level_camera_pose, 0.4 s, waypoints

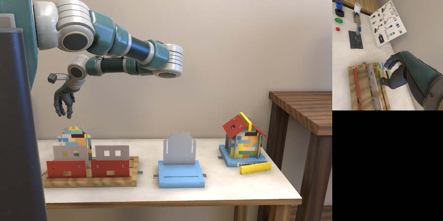R -390 393 1109, 0 100 0, -77 0 64, 32, tips 15 23 124, 24 70 126, 7 71 126, -10 41 66, -21 39 60. Base. Camera 673, 0 32 95, 100 -1 0
R402598527500600500423500564032t500500500i500500500m500500500r500500500l500500500 B500500500

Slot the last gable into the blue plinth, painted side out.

R398604539517598508455501590032t500501500l501500499
